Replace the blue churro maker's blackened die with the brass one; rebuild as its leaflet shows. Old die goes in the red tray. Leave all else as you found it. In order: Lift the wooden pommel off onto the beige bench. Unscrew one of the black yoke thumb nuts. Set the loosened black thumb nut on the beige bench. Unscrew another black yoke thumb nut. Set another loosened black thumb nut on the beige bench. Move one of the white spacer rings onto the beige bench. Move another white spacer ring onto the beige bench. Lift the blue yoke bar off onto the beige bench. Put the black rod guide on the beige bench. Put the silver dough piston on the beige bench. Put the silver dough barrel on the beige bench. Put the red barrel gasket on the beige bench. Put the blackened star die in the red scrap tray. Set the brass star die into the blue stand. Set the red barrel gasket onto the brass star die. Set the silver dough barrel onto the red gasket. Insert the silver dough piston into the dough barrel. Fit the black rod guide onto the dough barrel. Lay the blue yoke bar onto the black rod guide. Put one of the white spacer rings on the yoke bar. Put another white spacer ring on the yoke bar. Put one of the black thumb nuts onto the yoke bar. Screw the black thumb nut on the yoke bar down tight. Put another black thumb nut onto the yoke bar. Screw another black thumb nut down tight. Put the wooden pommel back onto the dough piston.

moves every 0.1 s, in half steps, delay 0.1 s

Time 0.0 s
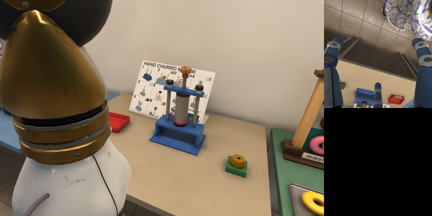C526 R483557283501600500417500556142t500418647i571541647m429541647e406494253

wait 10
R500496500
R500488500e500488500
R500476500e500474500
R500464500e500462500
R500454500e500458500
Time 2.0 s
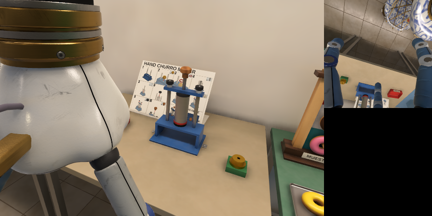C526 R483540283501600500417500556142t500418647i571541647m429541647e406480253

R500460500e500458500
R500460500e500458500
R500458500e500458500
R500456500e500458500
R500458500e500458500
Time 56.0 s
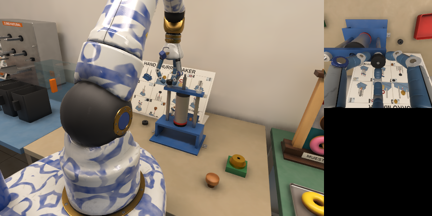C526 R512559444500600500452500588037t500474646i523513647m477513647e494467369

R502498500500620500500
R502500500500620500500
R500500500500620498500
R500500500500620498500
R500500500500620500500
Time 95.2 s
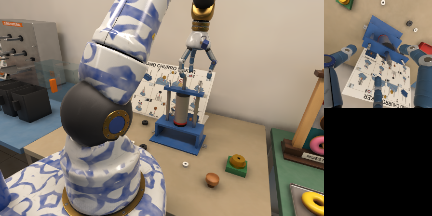C526 R534548433500600500410500544097t500443647i549528647m451528647e504466359

R500580500500498500500
R500560500m501500500
R500532498t500505500i496498500m504498500
R498512498
Ri496498500m504497500
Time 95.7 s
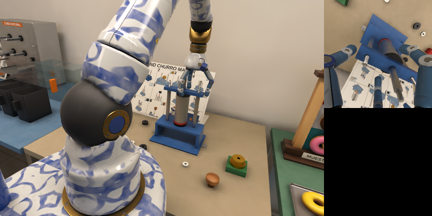C526 R534565433500600500409500542095t500444647i549528647m452528647e508469363

Rt500497500i496498500m504497500
Ri496498500m504497500
Ri496498500m504498500
Ri496497500m505498500
Ri496497500m504498500
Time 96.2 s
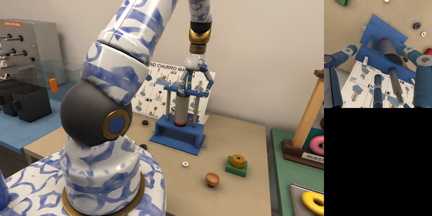C526 R534565433500600500409500542086t500444647i543525647m458524647e507469363

Ri496497500m504498500
Ri496498500m504497500
Ri495498500m504497500
Ri495498500m504497500
Ri495497500m504498500
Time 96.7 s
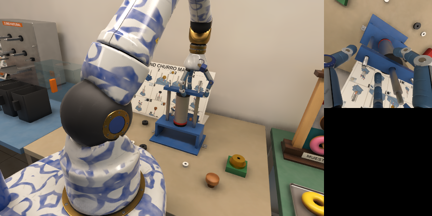C526 R534565433500600500409500542077t500444647i537521647m464521647e507469363

Ri495497500m505498500
Ri495497500m505498500
Ri495497500m504498500
Ri495497500m504497500
Ri495497500m504497500
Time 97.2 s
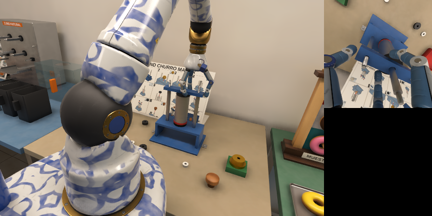C526 R534565433500600500409500542067t500444647i530517647m470518647e507469363

Ri495497500m504497500
Ri495497500m504498500
Ri495497500m505498500
Ri495497500m505498500
Ri495497500m502499500
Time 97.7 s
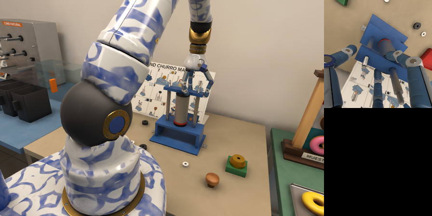C526 R534565433500600500409500542058t500444647i523513647m475514647e507469363

Rt500504500i496498498m504498498
Rt500510500i489494495m510495496
Rt500516499i483491491m518491492
Rt500517498i479489489m521489490
hold
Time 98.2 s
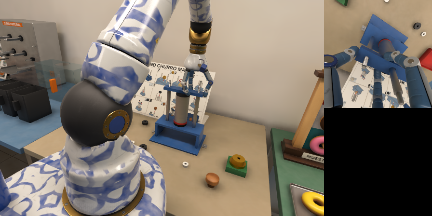C526 R534565433500600500409500542049t500450647i520510646m477511646e507469363

Ri480491489m521490490
Rm521491490
Rm521492490
Ri480493490
hold
R500486502
R500466502
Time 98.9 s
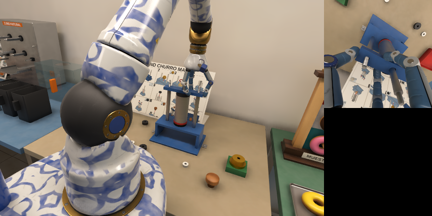C526 R534565433500600500409500542048t500451647i520509646m478511646e507469363

R498452500
R498446500
R500442500i479494490m522493490
R500442500
R500440500
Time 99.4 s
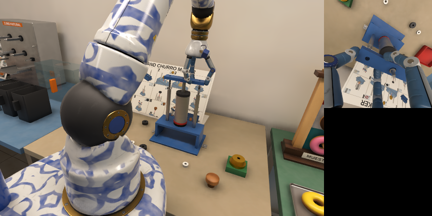C526 R534552433500600500409500542048t500451646i520510646m478511646e505466360

R498440500
R485444495
R463454489
R435480479
R406510471500502500500
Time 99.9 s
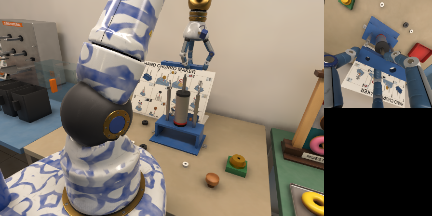C526 R529538431500600501409500542048t500452646i520510646m478512646e501463357

R387538465i478494489m523493489
R383556465
R387570465
R392578469
R396586469t500511499i478494490m522493490
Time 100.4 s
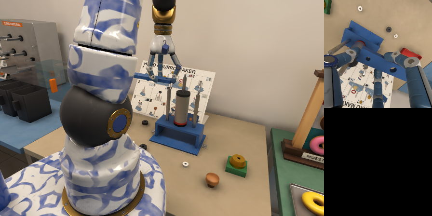C526 R499552423501600501410500543048t500452646i520511646m478513646e489457349

R402590470
R408596472
R414602473
R421608476i477493489m522492489
R427614479
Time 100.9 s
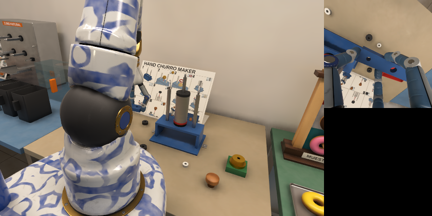C526 R474579415500600500410500543048t500453646i520512646m478513646e485459356

R438620482
R450626484
R467620491
R482608497
R494586499
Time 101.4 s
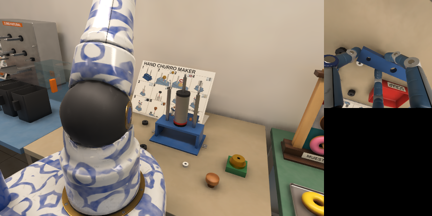C526 R460612411500600499410500543048t500453646i520512646m478513646e477473380

R500560500t500508499i479492490m521491490
R502534500t500504500i489497496m511496496
R504512503502502500500t500499500i500500501m500500501
Ri501501501m499501501
Rt500499500i501502501m498502501
